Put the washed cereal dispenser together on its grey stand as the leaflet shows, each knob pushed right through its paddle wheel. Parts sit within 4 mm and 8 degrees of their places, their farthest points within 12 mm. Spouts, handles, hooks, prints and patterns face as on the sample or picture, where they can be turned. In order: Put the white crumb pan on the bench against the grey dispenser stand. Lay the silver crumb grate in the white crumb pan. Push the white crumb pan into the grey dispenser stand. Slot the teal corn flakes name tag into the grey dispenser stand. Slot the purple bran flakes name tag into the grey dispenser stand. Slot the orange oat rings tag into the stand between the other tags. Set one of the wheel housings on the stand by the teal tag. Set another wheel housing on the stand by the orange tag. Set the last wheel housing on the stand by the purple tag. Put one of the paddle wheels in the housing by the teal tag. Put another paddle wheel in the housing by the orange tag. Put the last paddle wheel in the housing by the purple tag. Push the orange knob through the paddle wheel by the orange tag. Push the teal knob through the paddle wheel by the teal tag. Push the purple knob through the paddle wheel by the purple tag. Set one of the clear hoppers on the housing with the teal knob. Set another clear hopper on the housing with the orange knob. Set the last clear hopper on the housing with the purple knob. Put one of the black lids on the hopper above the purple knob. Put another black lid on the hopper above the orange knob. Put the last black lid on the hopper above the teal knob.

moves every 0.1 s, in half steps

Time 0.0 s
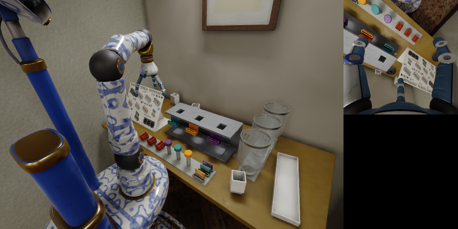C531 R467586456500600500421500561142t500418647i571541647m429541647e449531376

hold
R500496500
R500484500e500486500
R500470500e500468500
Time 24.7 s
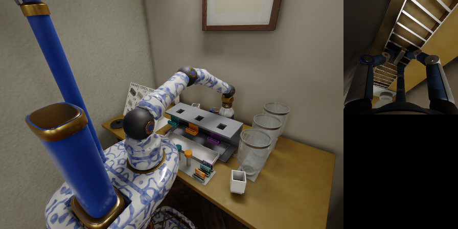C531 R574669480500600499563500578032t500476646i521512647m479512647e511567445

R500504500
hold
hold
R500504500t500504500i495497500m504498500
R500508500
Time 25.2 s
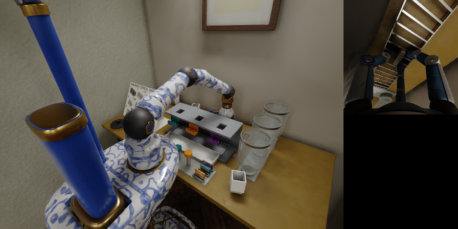C531 R574669480500600499563500578031t500476646i520512647m479512647e511567445

R500506500t500504500i495497500m505497500
Rt500504500i495497500m505497500
Rt500504500i495497500m505497500
Rt500504501i495497500m505497500
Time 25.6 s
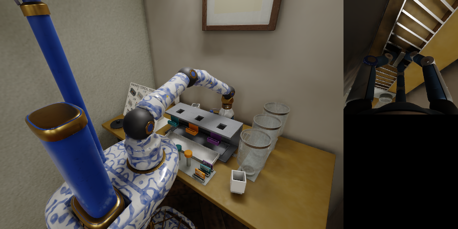C531 R574670480500600499563500578018t500482647i514508647m486508647e511568445

Rt500499500i494497499m505497499
Ri499500499m505497499
Rt500499499i500500499m505497499
Rm504497500
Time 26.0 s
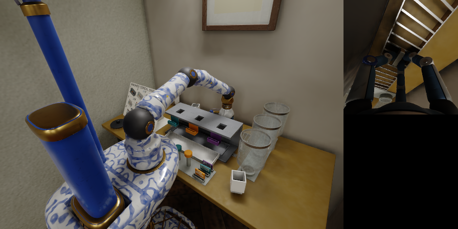C531 R574670480500600499563500578014t500480647i511507646m490506647e511568445

Rm504497500
Rm505497500
Rm505496499
Rt500506498i494496497m506495496
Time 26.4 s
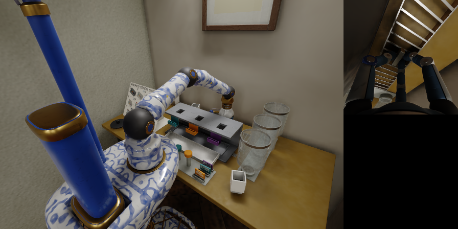C531 R574670480500600499563500578012t500480647i512507646m494505648e511568445

Rt500511495i488493493m511492491
Rt500514494i484491491m515490488
Ri487492492
Rt500513494
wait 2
R500496500
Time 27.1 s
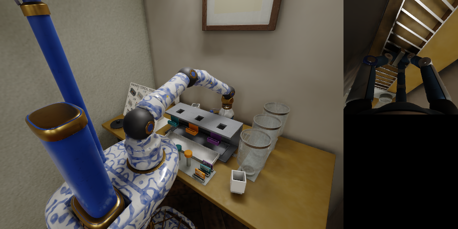C531 R574670480500600499563500578006t500482646i507505644m496504646e511568445

hold
hold
hold
R500488500
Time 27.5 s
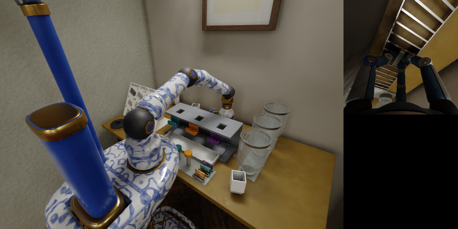C531 R574670480500600499563500578006t500482646i507505644m496504646e511568445

R501474501
R502456510
R502440518
R499420527501500499500
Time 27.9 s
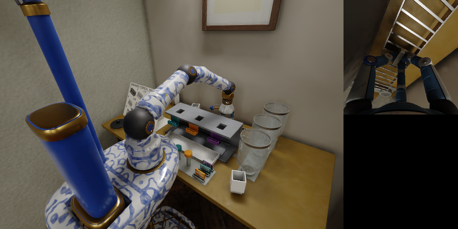C531 R574661482500600500563500578006t500482646i507505644m496504646e510564445

R495404528501502496500
R486396517501504496500e467442499
R477396506504504496500e459430497
R469400492504504496500e449420490
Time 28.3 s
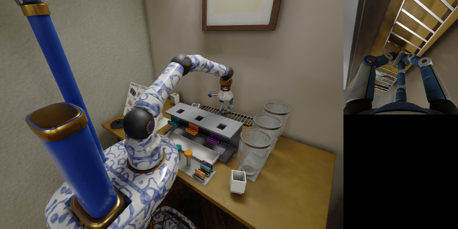C531 R572640486504600502565496576006t500482646i507505644m496504646e503551444

R459406480504504496500
R447424466504502496500
R437444453504502496500
R427464443503502497500
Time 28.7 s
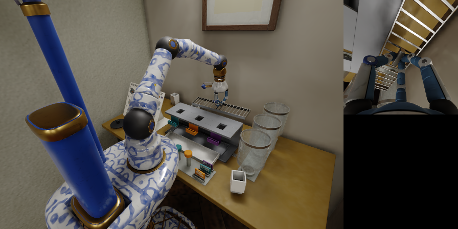C531 R561624480508600506566490574006t500482646i507505644m496504646e490531438

R421480438503502497500m512491491
R424492438504500498500
R431500445503500500500
R450502460
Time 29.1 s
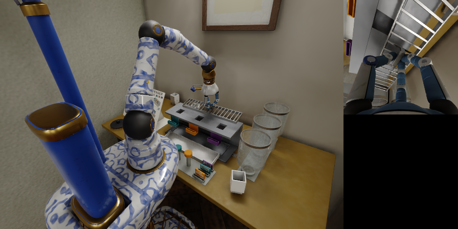C531 R546621468510599510566486574006t500482646i507505644m496504646e478517427

R468502475500500500500
R487500488
hold
hold
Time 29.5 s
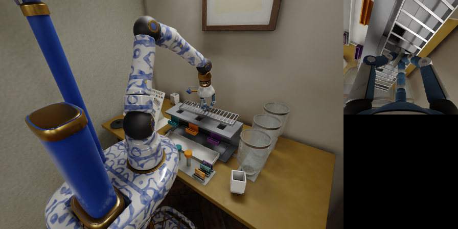C531 R541622464510599510566486573006t500482646i507505644m496504646e476514423

R500500500
B499500500
B494502500
B484506500
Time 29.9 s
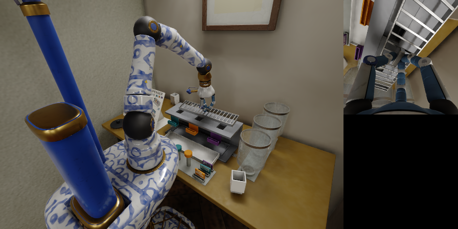C531 R540622463510599510566486574006t500482646i507505644m496504646e475514423

R497496497 B472509500
B462512500
B455515500
B451516499
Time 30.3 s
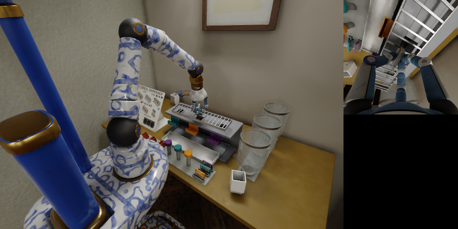C531 R527622454510599510566486573006t500482646i507505644m496504646e461514414

B450516499
B452516500
B459514500
B467511500
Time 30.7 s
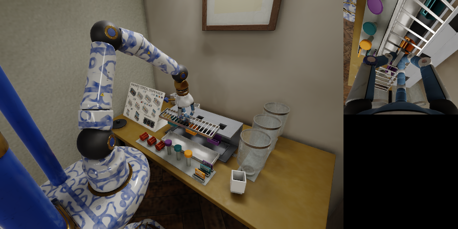C531 R508622441510599510566486573006t500482646i507505644m496504646e444514402

B477507500
B489503500
hold
hold
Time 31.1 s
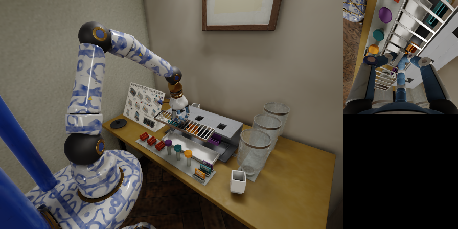C531 R503622438510599510566486573006t500482646i507505644m496504646e438514398

hold
hold
hold
R499514499503500497500
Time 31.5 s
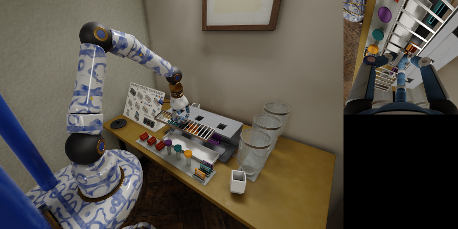C531 R504622438510599510566486573006t500482646i507505644m496504646e439514398

R496532496504500496500
R497552494506500494500
R498566496506500494500t500514494m512491492
R499570499506500494500
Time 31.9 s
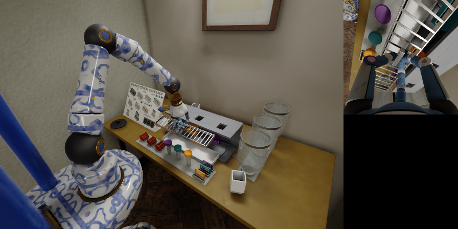C531 R503633437514598513566481573006t500482646i507505644m496504646e442516400

R501572501506500494500
R506568503507500496500
R510564507507500498500
R514554511507498498500
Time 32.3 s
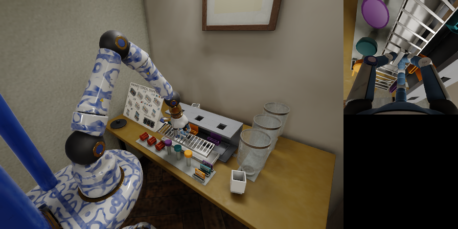C531 R505648438517597518565476572006t500482646i507505644m495505646e451522404

R519544515508498500500
R519530515508500500500
R516518512507500501500t500513494m514490490
R507508507
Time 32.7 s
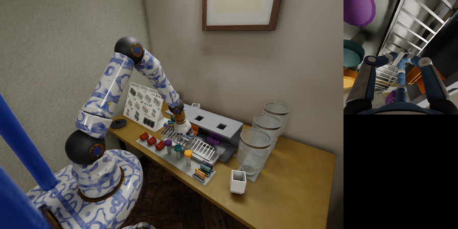C531 R508656441517596522565472571006t500482646i507505644m495505646e462527403

R503500503
hold
hold
hold
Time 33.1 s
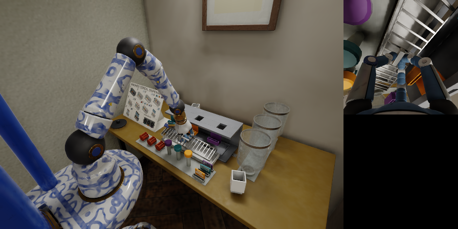C531 R509657442516596523565472571006t500482646i507505644m496505646e463527403

hold
hold
hold
hold
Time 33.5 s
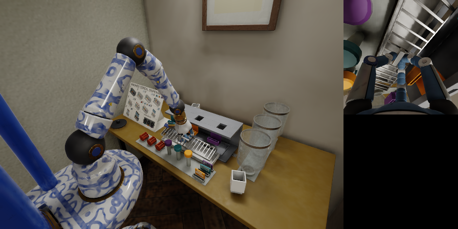C531 R509657442516596523565472571006t500482646i507505644m496505646e463527403

R500500500
hold
hold
hold
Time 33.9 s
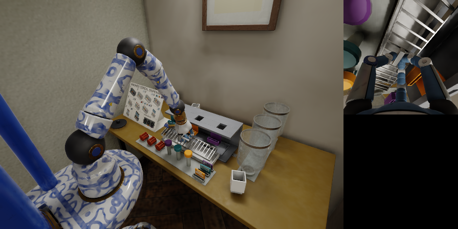C531 R509657442516596523565472571006t500482646i507505644m496505646e463527403

R501506501501500499500
R504514504503500497500
R506516503
R503512500
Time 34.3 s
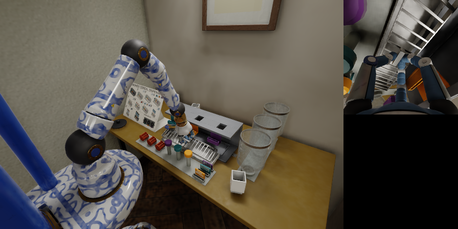C531 R510660443518595524564470570006t500482646i507505644m496505646e466529403

R504508496
R508506491
R506506494497502497500
R499508501496502496500
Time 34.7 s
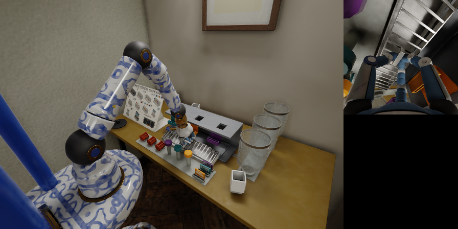C531 R511662442519596523565470570006t500482646i507505644m496505646e467530403

R494508503496500496500
R496506496496500502500
R498506496496500504500
R503508500493500504500e478518532
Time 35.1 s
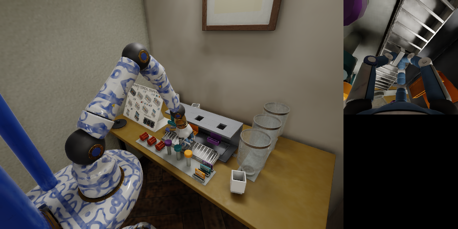C531 R510664441518596520565473571006t500482646i507505644m496505646e465532406

R504512504493500504500e477524536
R502514507494500503500
R500510503497500503500
hold
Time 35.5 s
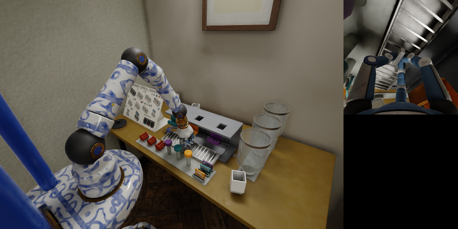C531 R511667442515597516566478572006t500482646i507505644m496505646e462537412

hold
hold
Rt500507497i494496496m507495495
R501498501t500501500i499500500m501500500
R502496504t500499500i501500500m499500500
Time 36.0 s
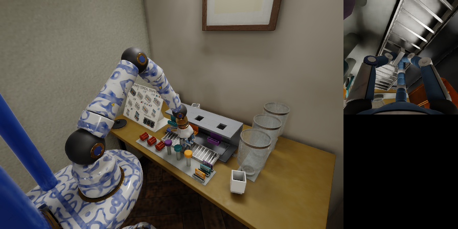C531 R511667442515597516566478572008t500481647i507505645m495505646e462537412

R503494506t500498500i501500500m499501500
R506494506t500498499i502501499m498501499
R506494506t500498499i502501499m498501499
R507494507t500492499i510506501m487507500
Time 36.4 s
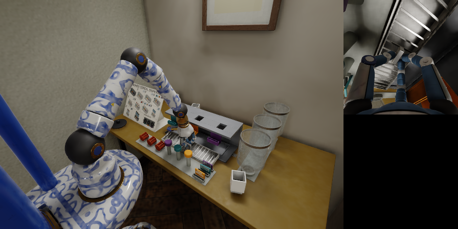C531 R511666443515597516565478572012t500478647i509506644m493505646e461537413

R507494507t500486499i518510502m477513500
R507494507t500479499i525514502m470518499
R504496507500500500500t500482500i528516500m469519497
Rt500484500i529517497m470518495
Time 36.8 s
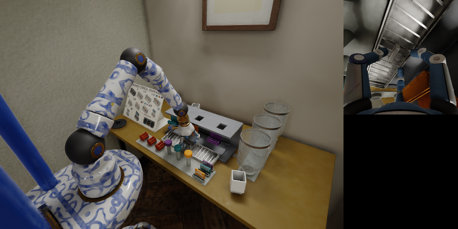C531 R512665445516597517566477572055t500461646i528516646m470517645e461537413

R501498501t500486501i518510499m484509500
R501498501t500484500i511506500m492505502
R501498501t500483500i508504501m494503503
R501498501t500484500i510506501m491505502
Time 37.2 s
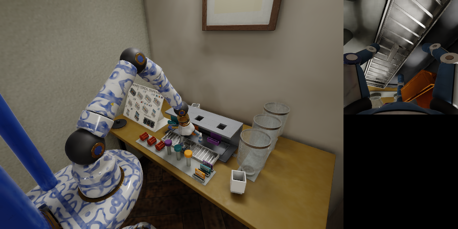C531 R513664445516597517566477572105t500439647i552530646m448531645e460537414

Rt500488500i510506501m491505501
Rt500493500
Rt500499500i503502500
hold
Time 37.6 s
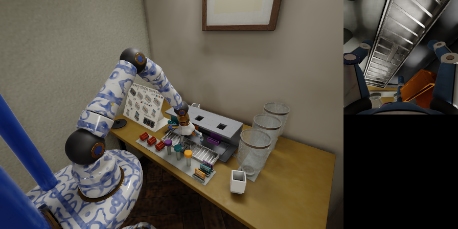C531 R513664445516597517566477572127t500427647i562536647m439535646e460537414

hold
hold
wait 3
R497510497
R494518492503500497500
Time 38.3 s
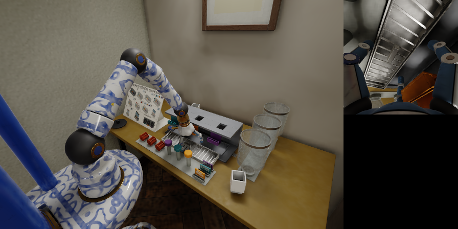C531 R513665445515597517566477572126t500429647i562536646m439535646e461537414

R497516494508500491500
R501508499515500487500
R503496503519500483500
R507484504524500478500e619500376
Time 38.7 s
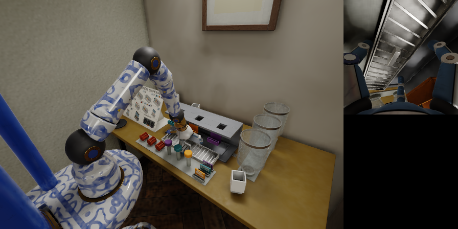C531 R513667445527593527562462568127t500428646i562536646m439535646e475535401

R513476512528498477500e604516383
R516476521529498475500t500502500e583532408
R516478521529500475500e564540431
R516482521531500477500t500503500e551546449
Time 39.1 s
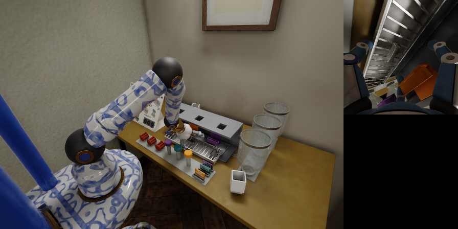C531 R517662449542579545553438558127t500428646i562536646m439535646e493541382

R516486521531500477500t500503501e543550464
R516488521529498475500t500503501e538554472
R515490519528498474500e533560479
R516492518528500474500e529562489
